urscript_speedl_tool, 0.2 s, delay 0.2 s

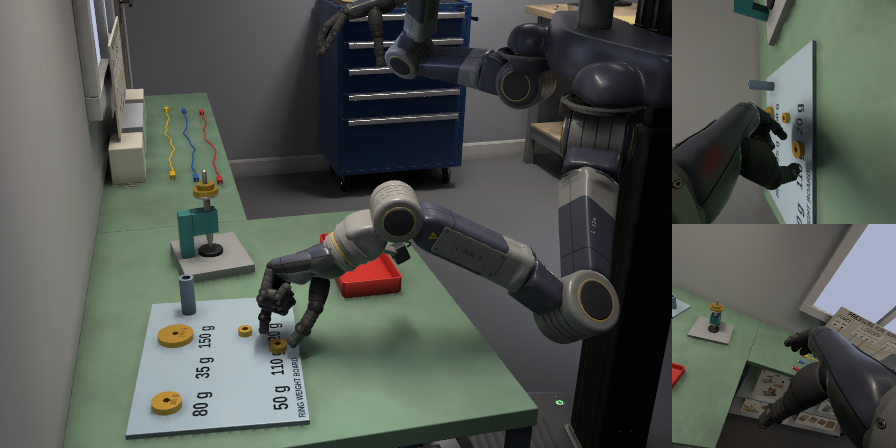R 31 269 1483, -19 95 -24, -98 -21 -6, 96, tips 15 -12 123, 21 106 124, 4 106 125, -13 107 122, -28 104 102. L -80 547 902, -37 80 -47, 79 1 -61, 24, tips 15 -20 124, 15 -73 125, 6 -44 74, -10 -40 66, -22 -39 59. Base. Camera 583, 0 39 92, 100 0 0

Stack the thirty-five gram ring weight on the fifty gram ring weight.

speedl(in_tool([0.000, 0.000, 0.000, 0.00, 0.00, 0.00]), a=5) # right
rq_move(0) # right
set_thumb([0.000, 0.000, 0.000]) # right
set_index([0.000, 0.000, 0.000]) # right
set_middle([0.000, 0.000, 0.000]) # right
set_ring([0.000, 0.000, 0.000]) # right
set_little([0.000, 0.000, 0.000]) # right
speedl(in_tool([0.016, -0.002, 0.017, 0.00, 0.00, 0.00]), a=5) # left
rq_move(209) # left
set_thumb([-0.001, -0.024, -0.002]) # left
set_index([0.000, 0.020, 0.000]) # left
set_middle([0.000, 0.000, 0.000]) # left
set_ring([0.000, 0.000, 0.000]) # left
set_little([0.000, 0.000, 0.000]) # left
set_base([0.000, 0.000, 0.00])
